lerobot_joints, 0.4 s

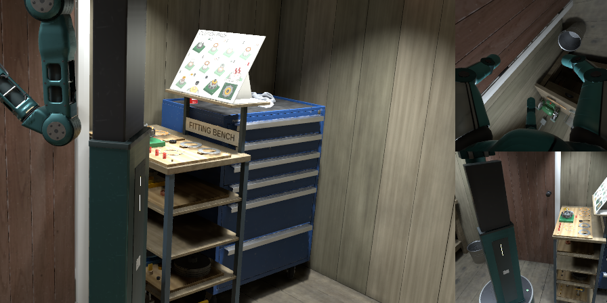R joints -3 -11 144 -55 -82 -93, 431 -108 1076, 72 -22 -66, 4 96 -28, 114, tips 0 -66 152, 57 33 152, -56 33 152. Torso joints 762. Base. Camera -544 1493 1395, 8 -97 -24, -99 -10 6
{"j1.pos": -3.2, "j2.pos": -10.8, "j3.pos": 143.9, "j4.pos": -55.3, "j5.pos": -82.4, "j6.pos": -93.0, "grip.pos": 77, "thumb_x.pos": 0.0, "thumb_y.pos": -65.7, "thumb_z.pos": 152.3, "index_x.pos": 56.5, "index_y.pos": 32.6, "index_z.pos": 152.2, "middle_x.pos": -56.4, "middle_y.pos": 32.6, "middle_z.pos": 152.0, "t1.pos": 762.4, "forward.pos": 0.0, "left.pos": 0.0, "turn_left.pos": 0.0}

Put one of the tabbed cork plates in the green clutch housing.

{"j1.pos": -3.3, "j2.pos": -11.1, "j3.pos": 144.3, "j4.pos": -55.3, "j5.pos": -82.4, "j6.pos": -92.9, "grip.pos": 78, "thumb_x.pos": 0.0, "thumb_y.pos": -66.0, "thumb_z.pos": 151.9, "index_x.pos": 56.7, "index_y.pos": 33.1, "index_z.pos": 152.2, "middle_x.pos": -56.5, "middle_y.pos": 33.0, "middle_z.pos": 152.0, "t1.pos": 762.4, "forward.pos": 60.5, "left.pos": -2.4, "turn_left.pos": -4.8}
